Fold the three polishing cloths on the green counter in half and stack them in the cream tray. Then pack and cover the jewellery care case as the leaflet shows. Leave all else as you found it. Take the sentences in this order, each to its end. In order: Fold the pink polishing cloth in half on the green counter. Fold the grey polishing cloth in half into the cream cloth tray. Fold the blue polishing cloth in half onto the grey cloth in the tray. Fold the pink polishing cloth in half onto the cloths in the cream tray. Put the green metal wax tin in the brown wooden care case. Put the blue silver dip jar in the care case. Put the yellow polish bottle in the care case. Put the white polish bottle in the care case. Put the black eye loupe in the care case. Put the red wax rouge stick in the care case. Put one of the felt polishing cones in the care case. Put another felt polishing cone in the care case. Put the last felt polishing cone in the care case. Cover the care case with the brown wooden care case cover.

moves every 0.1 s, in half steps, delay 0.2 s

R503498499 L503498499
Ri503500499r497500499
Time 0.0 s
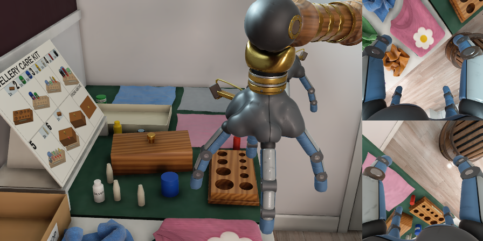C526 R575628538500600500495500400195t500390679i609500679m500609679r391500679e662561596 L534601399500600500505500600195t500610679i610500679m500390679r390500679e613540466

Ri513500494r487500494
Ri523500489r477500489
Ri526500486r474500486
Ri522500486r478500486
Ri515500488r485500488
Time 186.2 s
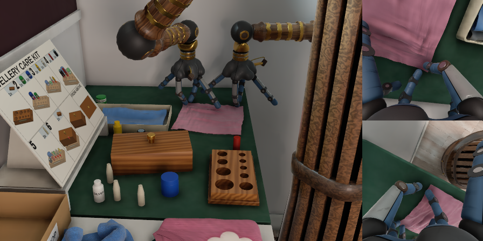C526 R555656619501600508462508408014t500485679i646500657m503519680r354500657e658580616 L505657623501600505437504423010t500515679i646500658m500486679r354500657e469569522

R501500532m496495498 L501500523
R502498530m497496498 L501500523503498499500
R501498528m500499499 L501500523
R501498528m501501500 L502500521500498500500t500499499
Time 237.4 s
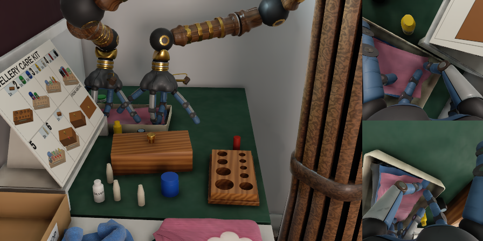C526 R477654570492597477471476407010t500485679i646500657m500515679r354500657e582566611 L426654573489594468469466411009t500515679i645500659m500486679r354500658e440542502

R504484502t500500501 L504484500m501500500
R503486506t500501499 L507486499m500501500
R505490512500498500500e494488508 L510490498
R508494515t500501499 L513494500
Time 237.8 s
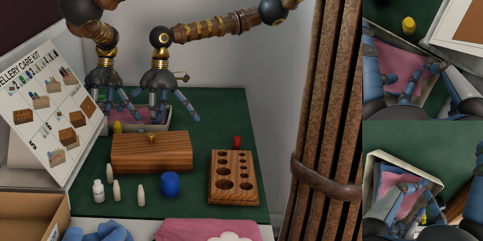C526 R477652570493597477471476407011t500484681i646500657m500515679r354500657e582566611 L426652573489594468469466411012t500515679i645500659m501484680r354500658e440541501

R509496518500498500500 L514496498499498502500
R509502514 L513502497
R505508507 L507508499
R504510502 L504510500
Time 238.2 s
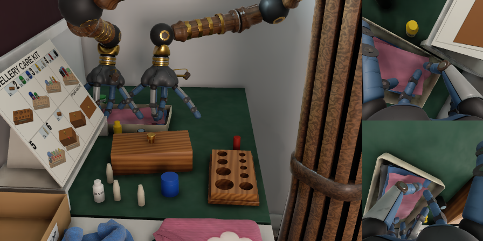C526 R478651573493597477472476407010t500485679i646500657m500515679r354500657e583565613 L429650573488594468470466411011t500515679i645500659m500485679r354500658e440541501

R503506499 L504508500
R503502499
hold
hold
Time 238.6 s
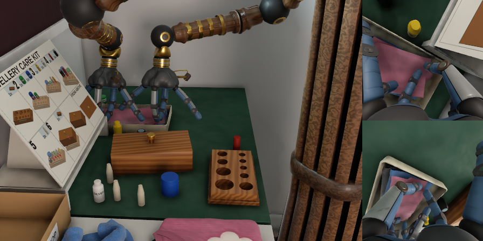C526 R478653574494597476472476407010t500485679i646500657m500515679r354500657e583565613 L429652573488594467470465411011t500515679i645500659m500485679r354500658e440542501

R503498499 L501496498501500498500
R501498498500502500500 L500496500501502498500
R498498495500506500500 L497496501500504500500
R497498492502506501500 L496498503500506500500
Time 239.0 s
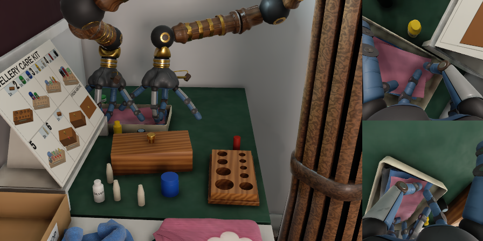C526 R478653574493597477472476407010t500485679i646500657m500515679r354500657e583565613 L429652573489594468469466411011t500515679i645500659m500485679r354500658e440542501

R496498491501506503500 L495498504500506500500
R494498490499508502500 L495496506500508500500
R496498491500510500500 L495496506500508500500
R495498493500510500500 L495496506500508500500
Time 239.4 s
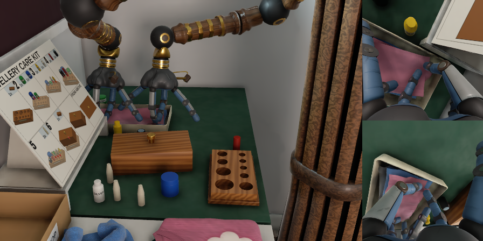C526 R477653573492597477468476409010t500485679i646500657m500515679r354500657e583566612 L428652574488594468465466413011t500515679i645500659m500485679r354500658e440541502

R493498492500508500500 L494498508500508500500
R493498492500508500500 L495498509500508500500
R495498493500508500500 L497496510500508500500
R496500495500508500500 L497496510501508503500
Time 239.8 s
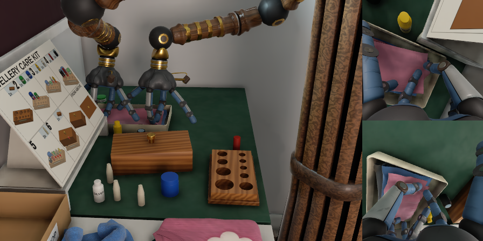C526 R475653571491597478462476411010t500485679i646500657m500515679r354500657e582566611 L426652576487594469460466415011t500515679i645500659m500485679r354500658e440541503

L498498508501506503500
R501498498 L500498504500504500500
R501498498501502503500
R501498498
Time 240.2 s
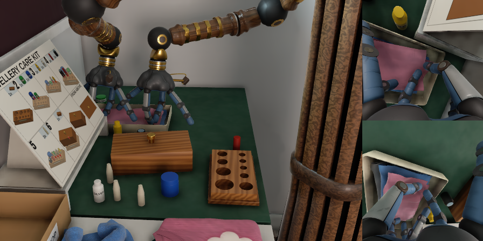C526 R473653570490597478457476413010t500485679i646500657m500515679r354500657e581566610 L425652578484594470456466417011t500515679i645500659m500485679r354500658e440540505

R504498497500500500500
hold
hold
R503494499 L504494497
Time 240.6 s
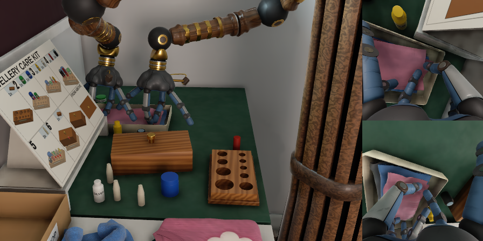C526 R473653570489597478457476413010t500485679i646500657m500515679r354500657e581567609 L425652578484594470455466417011t500515679i645500659m500485679r354500658e440540505

R503488499 L506488497502496501500
R504482500 L509486491501494503500
R507476504 L511488488499492502500
R512474508501498498500 L512492486500490500500e498498499
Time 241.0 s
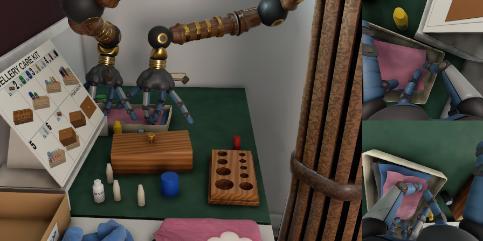C526 R473652570489597478457476413010t500485679i646500657m500515679r354500657e581566610 L425651578485594470456466417011t500515679i645500659m500485679r354500658e440540504

R515476510504498497500 L514496487500490500500
R517476511505496498500 L513500489500490500500
R517476511505496498500e496484516 L513500489500490500500
R516478513505498496500 L509502491500492500500
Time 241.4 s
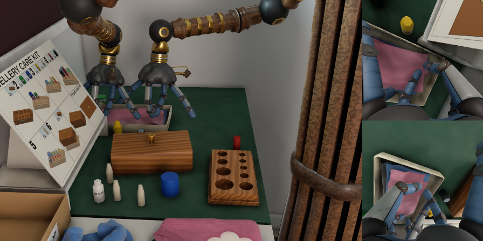C526 R475647572490598480457478412010t500485679i646500657m500515679r354500657e583565612 L427650575486594469463466414011t500515679i645500659m500485679r354500658e439539502

R515480510504498497500 L507508495500494500500
R512486506503498499500 L506510497500496500500
R509490505503498499500 L505508498500498500500
R505494503
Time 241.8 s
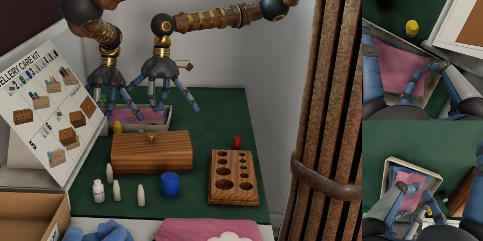C526 R478642574492598483459481411010t500485679i646500657m500515679r354500657e584563616 L429652573488594468468466412011t500515679i645500659m500485679r354500658e440541501

hold
L503498499
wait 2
L502498501
L501498503500502500500
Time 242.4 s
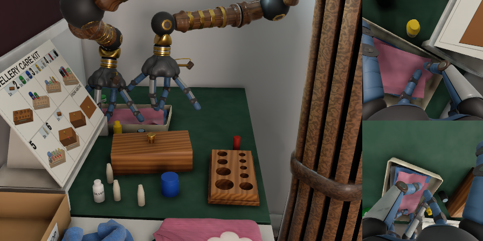C526 R479642575493598484459482410010t500485679i646500657m500515679r354500657e584563616 L429653573488594468468466411011t500515679i645500659m500485679r354500658e440542501

L500498504500504500500
L496496507500506500500
L496496507500506500500
L496498507500506500500
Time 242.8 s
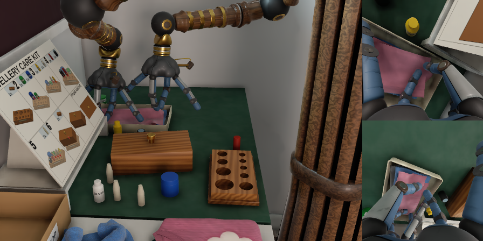C526 R479642575493598484459482410010t500485679i646500657m500515679r354500657e584563616 L429653574488594468467466412011t500515679i645500659m500485679r354500658e440542502

L495498506500506500500
L495498506500504500500
L497498505500504500500
L501498503
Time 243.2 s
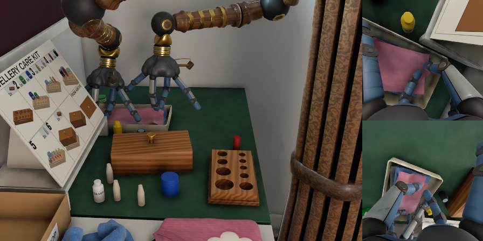C526 R479642575493598484459482410010t500485679i646500657m500515679r354500657e584563616 L427653576487594469463466414011t500515679i645500659m500485679r354500658e440541503

L502496501
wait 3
R503500499 L503496499
R503502499500498500500 L504494497
R503508499498496499500 L506490497501498503500
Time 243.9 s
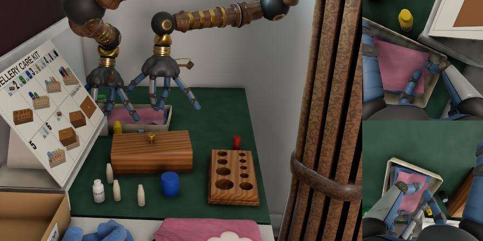C526 R479642575493598484459482410010t500485679i646500657m500515679r354500657e584563616 L426653577486594469461466414011t500515679i645500659m500485679r354500658e441541504

R502512496497494501500 L507488495501496503500
R500516496496494503500 L507490490499494502500
R500518496496492503500 L508494488500494500500
R502518496496492503500 L510498489500494500500
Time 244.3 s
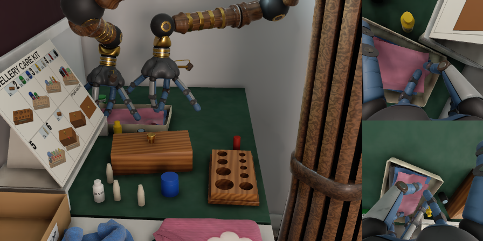C526 R479644575493598483462481409010t500485679i646500657m500515679r354500657e584563616 L427651576486594469463466414011t500515679i645500659m500485679r354500658e440540503

R500516496495494502500 L511498492500494500500
R500516496495494502500 L511498492500494500500
R500518496496494503500 L508500493
R500518496499494502500 L505506496500496500500
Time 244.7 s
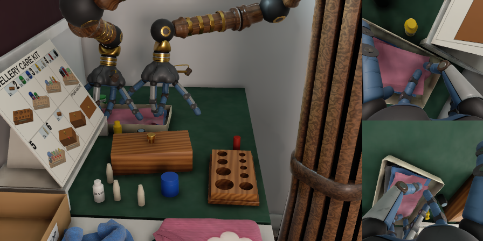C526 R478647574493598480467478408010t500485679i646500657m500515679r354500657e584564614 L428651574487594468467466412011t500515679i645500659m500485679r354500658e440541501

R501516498500494500500 L504508497
R501510498 L504508497
R501504498 L503504499
R503502499 L503500499
